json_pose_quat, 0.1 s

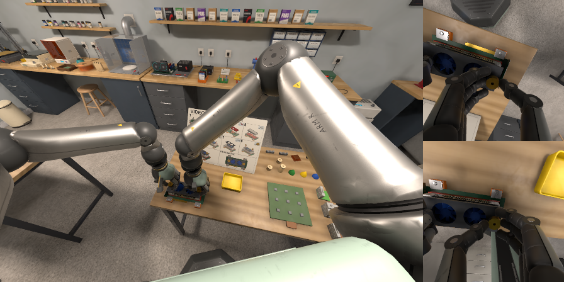R 426 -4 89, -1 -4 -100, -13 -99 4, 19, tips 0 -17 145, 23 12 145, 0 20 147, -23 12 145. L 475 123 88, -1 -4 -100, 13 99 -4, 21, tips 0 18 145, 23 -14 146, 0 -20 147, -23 -16 146. Base. Head -10 46. Camera 135 -13 699, 68 -12 -72, -17 -98 0
{"right": {"position": [0.426, -0.004, 0.089], "rotation": [0.019, 0.998, -0.067, -0.003], "gripper": 0.019, "thumb": [0.000, -0.017, 0.145], "index": [0.023, 0.012, 0.145], "middle": [0.000, 0.020, 0.147], "ring": [-0.023, 0.012, 0.145]}, "left": {"position": [0.475, 0.123, 0.088], "rotation": [0.004, -0.067, -0.998, 0.019], "gripper": 0.021, "thumb": [0.000, 0.018, 0.145], "index": [0.023, -0.014, 0.146], "middle": [0.000, -0.020, 0.147], "ring": [-0.023, -0.016, 0.146]}, "base": [0.000, 0.000, 0.000], "head": [-0.174, 0.804]}

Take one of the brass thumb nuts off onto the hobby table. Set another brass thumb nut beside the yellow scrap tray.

{"right": {"position": [0.426, -0.004, 0.091], "rotation": [0.020, 0.984, 0.177, 0.001], "gripper": 0.005, "thumb": [0.000, -0.014, 0.144], "index": [0.023, 0.013, 0.146], "middle": [0.000, 0.014, 0.145], "ring": [-0.023, 0.014, 0.145]}, "left": {"position": [0.475, 0.122, 0.090], "rotation": [0.000, 0.177, -0.984, 0.019], "gripper": 0.006, "thumb": [0.000, 0.012, 0.142], "index": [0.023, -0.013, 0.146], "middle": [0.000, -0.012, 0.144], "ring": [-0.023, -0.014, 0.146]}}
